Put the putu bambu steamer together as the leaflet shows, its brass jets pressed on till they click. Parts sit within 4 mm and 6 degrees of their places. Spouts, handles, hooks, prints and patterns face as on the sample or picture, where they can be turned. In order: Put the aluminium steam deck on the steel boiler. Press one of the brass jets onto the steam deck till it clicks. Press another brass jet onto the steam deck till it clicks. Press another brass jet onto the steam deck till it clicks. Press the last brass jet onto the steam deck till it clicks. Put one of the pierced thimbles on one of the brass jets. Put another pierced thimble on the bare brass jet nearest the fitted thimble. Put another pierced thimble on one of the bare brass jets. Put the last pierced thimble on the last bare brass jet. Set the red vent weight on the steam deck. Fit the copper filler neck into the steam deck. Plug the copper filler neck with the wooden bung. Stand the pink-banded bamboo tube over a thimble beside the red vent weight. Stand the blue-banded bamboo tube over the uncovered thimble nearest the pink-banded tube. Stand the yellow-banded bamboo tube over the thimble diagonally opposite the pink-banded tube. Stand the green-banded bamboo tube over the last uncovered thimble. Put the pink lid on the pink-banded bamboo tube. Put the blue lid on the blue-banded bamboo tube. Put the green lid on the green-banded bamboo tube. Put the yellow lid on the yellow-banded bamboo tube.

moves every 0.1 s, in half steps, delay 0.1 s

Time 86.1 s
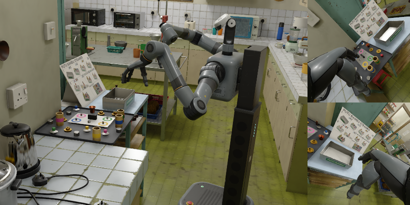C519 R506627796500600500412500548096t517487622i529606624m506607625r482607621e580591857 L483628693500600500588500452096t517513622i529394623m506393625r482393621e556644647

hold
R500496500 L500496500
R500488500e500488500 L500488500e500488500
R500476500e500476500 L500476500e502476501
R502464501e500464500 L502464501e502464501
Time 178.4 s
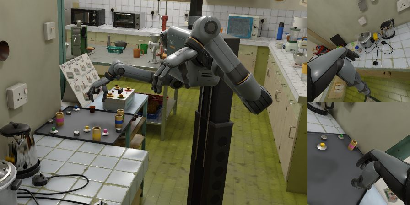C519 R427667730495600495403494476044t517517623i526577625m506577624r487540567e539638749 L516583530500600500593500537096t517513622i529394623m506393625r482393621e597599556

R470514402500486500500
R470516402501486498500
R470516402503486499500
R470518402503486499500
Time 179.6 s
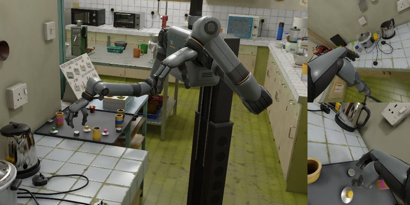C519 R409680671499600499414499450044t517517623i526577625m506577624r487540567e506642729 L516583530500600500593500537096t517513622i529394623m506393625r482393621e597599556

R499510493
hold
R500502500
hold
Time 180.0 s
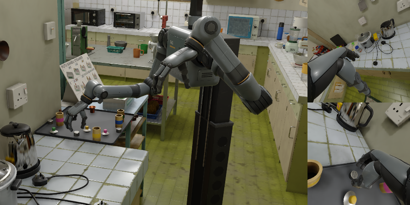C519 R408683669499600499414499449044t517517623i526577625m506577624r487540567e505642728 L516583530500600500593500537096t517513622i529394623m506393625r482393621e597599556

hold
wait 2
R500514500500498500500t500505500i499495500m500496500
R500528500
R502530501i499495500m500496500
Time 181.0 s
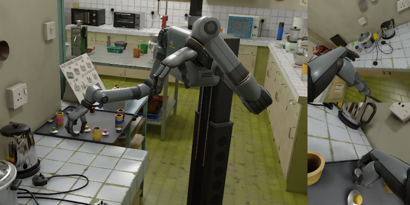C519 R408690669498600499414498448030t517523623i525569625m506571624r487540567e506643728 L516583530500600500593500537096t517513622i529394623m506393625r482393621e597599556

Rt500504500i500495500m500496500
Rm500496500
Rt500499500i500502500m500496500
Rm500496501
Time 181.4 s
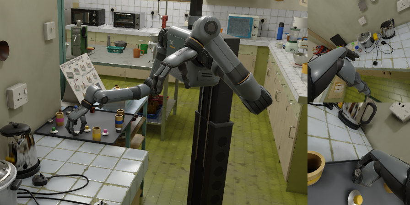C519 R409690669498600499414498448024t517525624i525564625m506566624r487540567e506643728 L516583530500600500593500537096t517513622i529394623m506393625r482393621e597599556

R499498502t500502500i500498500m500501500
R497484507t501510498i499494499m500499499r500500499
R494466519500502500500t501514497i499492498m500497498r500500497
R501454544500510500500t501510498i500494499
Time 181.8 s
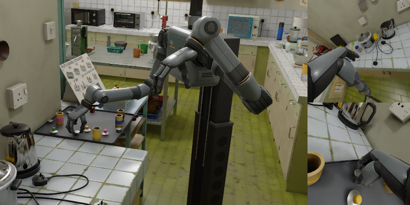C519 R408688669498600499414498448023t517525624i525564625m506565625r487540566e506643728 L516583530500600500593500537096t517513622i529394623m506393625r482393621e597599556

R509452569500516500500t501511497i499493498m500495498r500500497
R519456587500518500500t501512497m500495498r500500497
R525460594501520498500t501514497i499491498m500494498
R531464596499522497500t502516496i499491497m500493497r500500497
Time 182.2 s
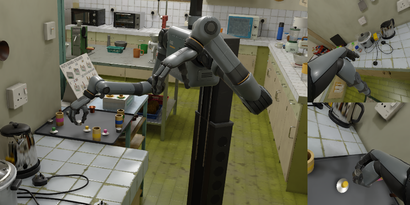C519 R410678683498600499410498457021t517526623i525563625m506565624r487541563e511643735 L516583530500600500593500537096t517513622i529394623m506393625r482393621e597599556

R531468596500524500500t502518495i499490497m500492497r500500497
R532472597500524500500
R534474597501524498500r500501497
R536476598501524498500
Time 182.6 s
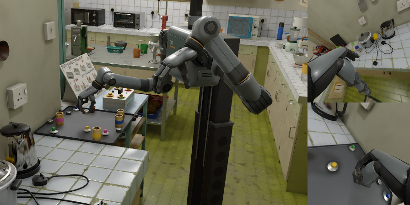C519 R417671704498600499404498473020t516527623i525563625m506564624r487541559e523642742 L516583530500600500593500537096t517513622i529394623m506393625r482393621e597599556

R537476596500524500500
R538478595500522500500r500501499
R538480595501522498500
R539482597501524498500
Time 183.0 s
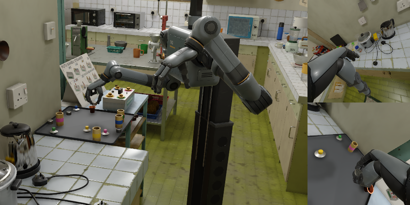C519 R425666726498600499400498491020t516527623i525563625m506564624r487542557e535639747 L516583530500600500593500537096t517513622i529394623m506393625r482393621e597599556

R539482597501524498500
R540482595503524499500
R540484595500524500500
R541486596500524500500
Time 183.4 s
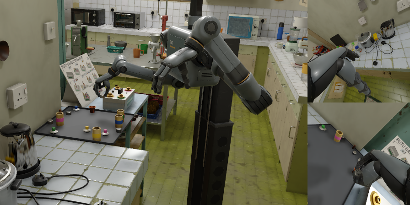C519 R433662747499600499400499509020t516527623i525563625m506564624r486542557e545636750 L516583530500600500593500537096t517513622i529394623m506393625r482393621e597599556

R544486595500524500500
R543488597501524498500
R543490597501524498500
R546492596503526499500
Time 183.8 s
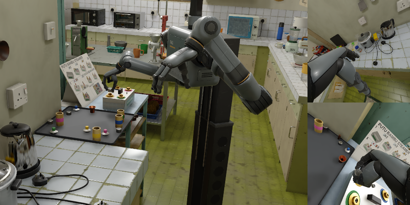C519 R442659768498600499404499527020t516527623i525563625m506564624r486542557e553633751 L516583530500600500593500537096t517513622i529394623m506393625r482393621e597599556

R547494594502526501500
R547494594500524500500
R547496594500524500500
R549504593500524500500
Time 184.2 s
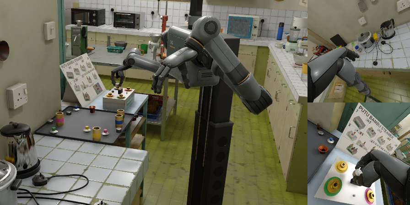C519 R452657789498600499410499544020t516527623i525563625m506564624r486542557e558630752 L516583530500600500593500537096t517513622i529394623m506393625r482393621e597599556

R550508587500524500500
R544512569503518499500
R537516546503514499500
R526518526
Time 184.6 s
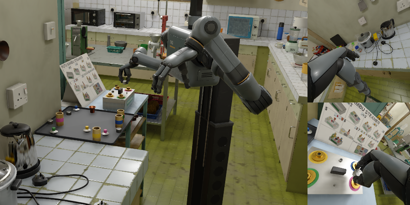C519 R462659807498600500419499558020t516527623i525563625m506564624r486542557e561628752 L516583530500600500593500537096t517513622i529394623m506393625r482393621e597599556

R517518512500504500500
R509514504
R506510501500502500500
hold
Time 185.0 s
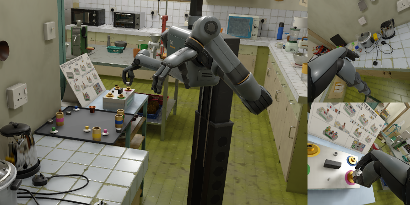C519 R467662811499600500421499562020t516527623i525563625m506564624r486542557e563628750 L516583530500600500593500537096t517513622i529394623m506393625r482393621e597599556

hold
hold
hold
Rt503517495r500501500
hold
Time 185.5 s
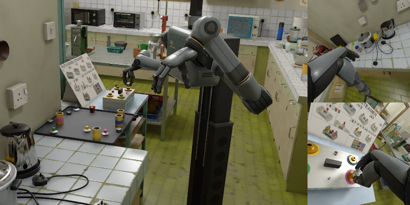C519 R467663811499600500422499562020t516527623i525563625m506564624r486542557e563628750 L516583530500600500593500537096t517513622i529394623m506393625r482393621e597599556

hold
R500502500498500504500
R501506503495500511500
R503510503493500512500
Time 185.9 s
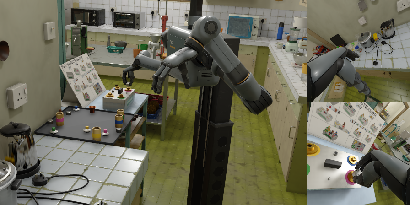C519 R467663811496600499422498562020t517527623i525563625m506564624r486543557e563628750 L516583530500600500593500537096t517513622i529394623m506393625r482393621e597599556

R501512503494500508500
R502512501498500506500
R500510500
R500510500
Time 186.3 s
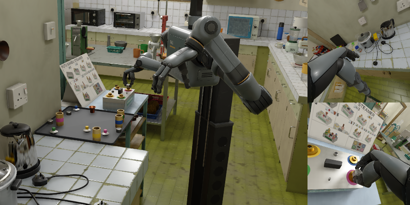C519 R467666811490599495422495562020t517527623i525563625m506564624r486543557e564628748 L516583530500600500593500537096t517513622i529394623m506393625r482393621e597599556

R498510499
R498512499
R498512499
R500508500
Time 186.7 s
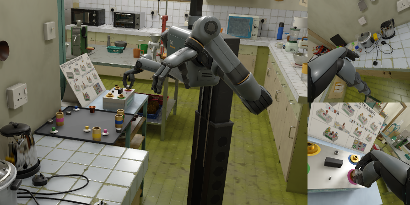C519 R467668811490599496422495562020t517527623i525563625m506564624r486543557e564629747 L516583530500600500593500537096t517513622i529394623m506393625r482393621e597599556

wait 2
Rt501509498i500495498m500497499
Rt500499500i500499500m500499500
Ri500501500m500501500
Rt500499500i500502500m500502500
Rt500499500i500502500m500503500
Rt500498500i500503500m500503500
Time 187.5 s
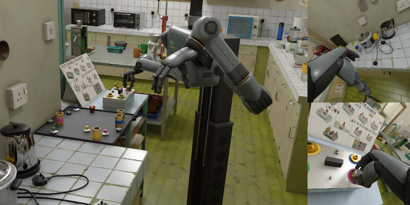C519 R467669811490599496422495562024t517525623i525565625m506566624r486543557e563629747 L516583530500600500593500537096t517513622i529394623m506393625r482393621e597599556

Rt500491500i501511500m500509500r500498504
Rt500491500i501511500m500510500r500497506
Rt500494500r500498507
Rr500499506
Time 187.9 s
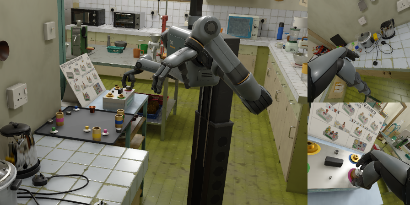C519 R467669811490599496422495562042t517517623i526575625m506575624r487541561e563629747 L516583530500600500593500537096t517513622i529394623m506393625r482393621e597599556

Rr500500504
hold
R498490499r500500501
R496470498r500500501
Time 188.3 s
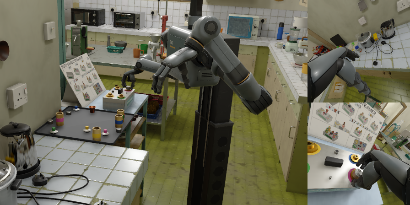C519 R467669811490599495422495562044t517516623i526577625m506577624r487540566e563629747 L516583530500600500593500537096t517513622i529394623m506393625r482393621e597599556

R482458486501502498500
R457458464501504498500e490494524
R434466446501506498500e476502525
R423480436502508496500e453520513
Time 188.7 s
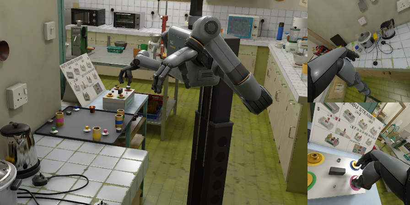C519 R461660806491600496423495564044t517516623i526577625m506577624r487540567e562628749 L516583530500600500593500537096t517513622i529394623m506393625r482393621e597599556

R416492431499508497500
R417500429499506497500
R419504430501506498500
R419506430501508498500
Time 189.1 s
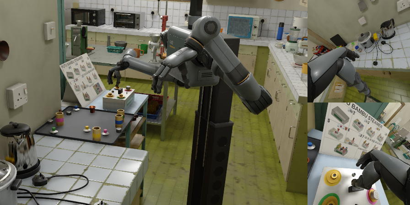C519 R443659791493600496427497568044t517516623i526577625m506577624r487540567e550634751 L516583530500600500593500537096t517513622i529394623m506393625r482393621e597599556

R419510430501508498500
R418514432502506496500
R418516432502506496500
R420518433501508498500
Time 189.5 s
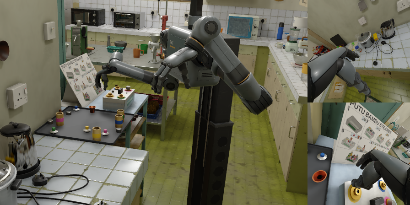C519 R425661776495600498431498572044t517516623i526577625m506577624r487540567e533640747 L516583530500600500593500537096t517513622i529394623m506393625r482393621e597599556

R421520431501508498500e424506478
R421522431501506498500
R422526434501506498500
R422530434501506498500
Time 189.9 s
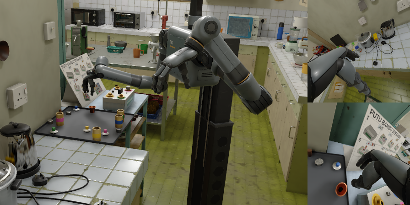C519 R408666761497600498435499576044t517516623i526577625m506577624r487540567e516641742 L516583530500600500593500537096t517513622i529394623m506393625r482393621e597599556

R422534434503506499500
R426536435502508501500
R433540443500506500500
R444544452500504500500
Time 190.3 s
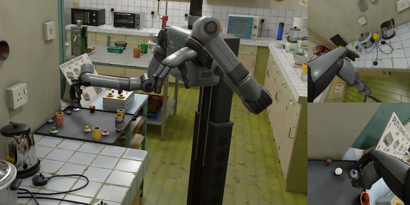C519 R391674746498600499439499579044t517516623i526577625m506577624r487540567e499640733 L516583530500600500593500537096t517513622i529394623m506393625r482393621e597599556

R460540466500504500500
R477532482500502500500
R491522492
R499514497
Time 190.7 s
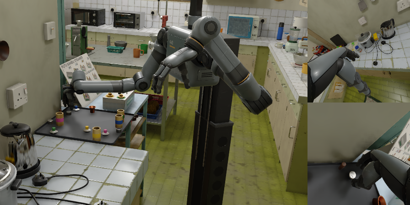C519 R384682740499600500441500581044t517516623i526577625m506577624r487540567e490636728 L516583530500600500593500537096t517513622i529394623m506393625r482393621e597599556

R500508500
hold
R500500500
hold
hold
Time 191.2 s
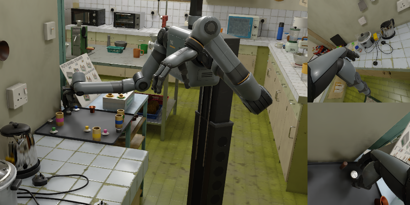C519 R384683740499600500441499581044t517516623i526577625m506577624r487540567e490636727 L516583530500600500593500537096t517513622i529394623m506393625r482393621e597599556

hold
R498514499t500505500i499494499m500496500
R498528499
R498530499t500505500i500495500m500496500
R498524499t500504500i500496500m500496500
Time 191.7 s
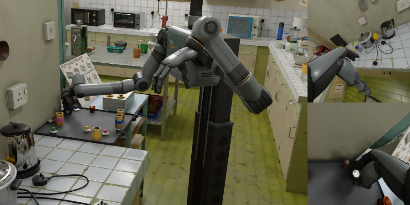C519 R383687740499600500441500581036t517520623i526572624m506574624r487540567e489636727 L516583530500600500593500537096t517513622i529394623m506393625r482393621e597599556

R500516500t500503500i500497500m500496500
Rt500503500i500496500m500496500
Rt500504500i500496500m500496500
Rt500504500i500496500m500496500
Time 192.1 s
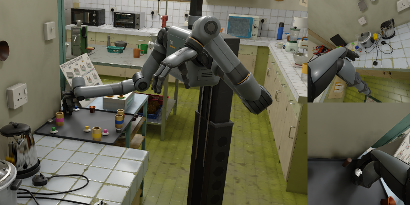C519 R383690740499600500441500581029t517523623i525568624m506569624r487540567e489636727 L516583530500600500593500537096t517513622i529394623m506393625r482393621e597599556

Rt500504500i500496500m500496500
Rt500499500i500501500m500496500
Rt500501500i500499500m500501500
R502496501t501508498i500497499m500498499r500500499
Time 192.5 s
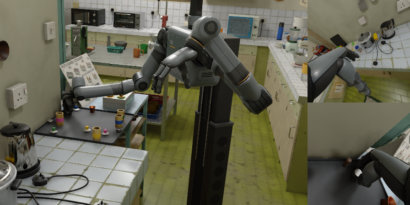C519 R383690740499600500441499581025t517524624i525566625m506565624r487540567e489636727 L516583530500600500593500537096t517513622i529394623m506393625r482393621e597599556

R502480501t501516496i499493498m500496498r500500497
R505462504t501513497m500495498
R527450523t501512497m500494498r500500497e525510522
R551446544i499493498r500500497e548516536
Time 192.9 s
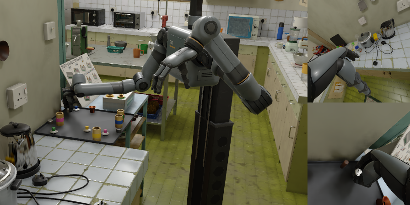C519 R384684740498600500441499581022t517527623i525565624m506566624r487540564e490637727 L516583530500600500593500537096t517513622i529394623m506393625r482393621e597599556

R565450561500498500500t502513497m500493498r500500497
R568458570t502515496i499492498r500500497
R567464577501498498500t502517495i499491498m500492497r500500497
R567468577501498498500
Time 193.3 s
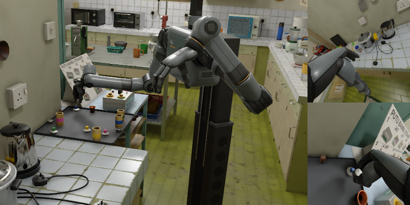C519 R398674754498600500440499580021t517527623i525565624m506566624r487541560e502640735 L516583530500600500593500537096t517513622i529394623m506393625r482393621e597599556

R567470577500496500500r500501497
R568472579
R569474582501498498500
R568476579501498498500r500501499e558492538
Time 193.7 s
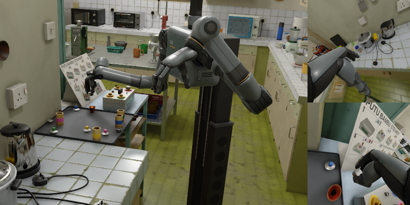C519 R413667771498600500438499578021t517528623i525565625m506566624r487541557e516641743 L516583530500600500593500537096t517513622i529394623m506393625r482393621e597599556

R566478579500498500500e558488538
R567478581500498500500
R569480582501498498500
R567484581501498498500
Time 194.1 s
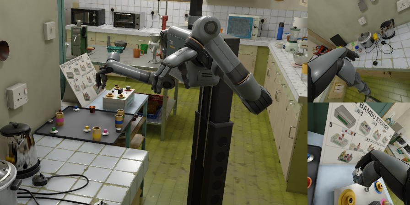C519 R428663789498600500437499577021t517528623i525565625m506566624r486542557e528639750 L516583530500600500593500537096t517513622i529394623m506393625r482393621e597599556

R567488581500496500500
R566492580
R560498574500498500500
R550502561
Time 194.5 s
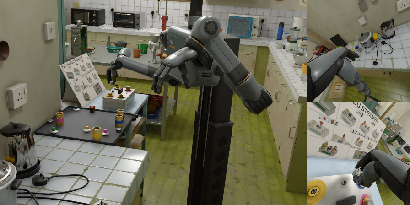C519 R442660807498600500435499576021t517528623i525565625m506566624r486542557e539635755 L516583530500600500593500537096t517513622i529394623m506393625r482393621e597599556

R535508541
R520512524
R510512511
R505510504
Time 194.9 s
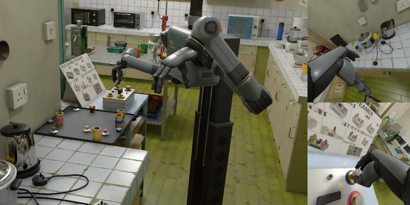C519 R449662815499600500434499576021t517528623i525565625m506566624r486542557e544633757 L516583530500600500593500537096t517513622i529394623m506393625r482393621e597599556

hold
R500502500500498500500
hold
hold
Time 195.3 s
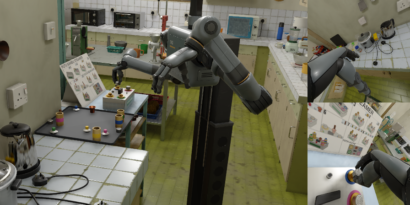C519 R449663815499600500434499575021t517528623i525565625m506566624r486542557e545633756 L516583530500600500593500537096t517513622i529394623m506393625r482393621e597599556

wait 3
R500502500501500503500
R500506500502500505500
R501510498502500505500
R501510498500500504500
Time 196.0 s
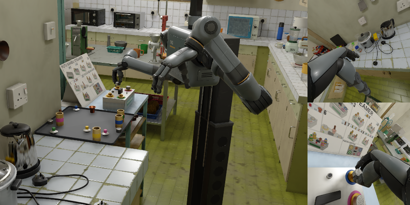C519 R449664815496600501434496575021t517528623i525565625m506566624r486542557e546633755 L516583530500600500593500537096t517513622i529394623m506393625r482393621e597599556

R502510501
R501510503
R500512500
R498512499
